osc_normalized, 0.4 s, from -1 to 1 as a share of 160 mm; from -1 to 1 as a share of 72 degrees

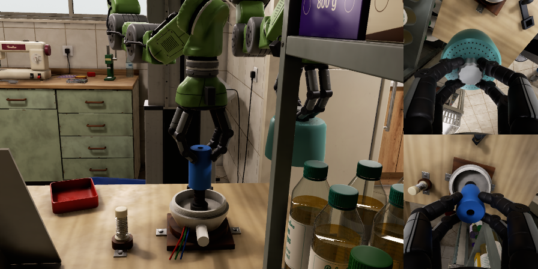R 604 -2 174, 1 0 -100, -23 97 0, 22, tips 19 -19 145, 18 19 145, -18 20 145, -18 -21 145. L 581 199 251, 0 0 -100, -90 -44 0, 18, tips 19 16 146, 18 -18 146, -18 -14 146, -18 13 145. Base. Camera 1284 -79 409, -95 11 -28, 11 99 2

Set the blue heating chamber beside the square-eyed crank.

[0.000, 0.003, 0.192, 0.000, 0.000, 0.000, 0.90, -0.001, 0.017, -0.011, 0.006, -0.025, -0.016, 0.006, -0.022, -0.019, 0.006, 0.026, -0.019, 0.000, 0.000, 0.000, 0.000, 0.000, 0.000, 0.95, 0.000, 0.000, 0.000, 0.000, 0.000, 0.000, 0.006, 0.000, 0.000, 0.000, 0.006, 0.000, 0.000, 0.000, 0.000]
